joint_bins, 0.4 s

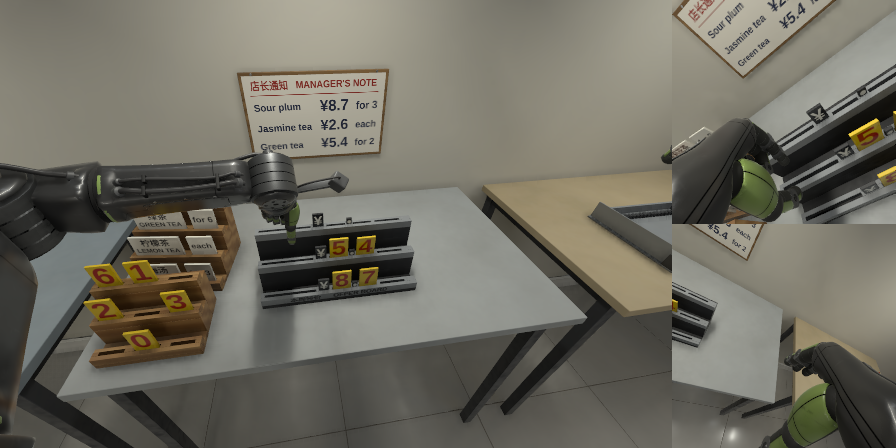R joints 139 67 -92 102 -83 98 -144, 412 -338 474, 0 0 -100, 100 0 0, 96, tips 15 -12 123, 21 106 124, 4 106 125, -13 107 122, -28 104 102. L joints 103 40 -100 105 58 -83 88, 555 179 227, 6 2 -100, -93 -35 -6, 16, tips 15 -25 124, 15 -68 126, 6 -43 74, -10 -40 66, -22 -39 60. Torso joints 472. Base. Head 9 37. Camera 109 11 605, 79 12 -61, 15 -99 0

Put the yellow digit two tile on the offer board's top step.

128 128 128 128 128 128 128 255 128 128 128 128 128 128 128 128 128 128 128 128 128 128 128 132 191 130 170 126 135 104 40 128 128 128 128 128 128 128 128 128 128 128 128 128 128 128 128 128 128 128 128 128
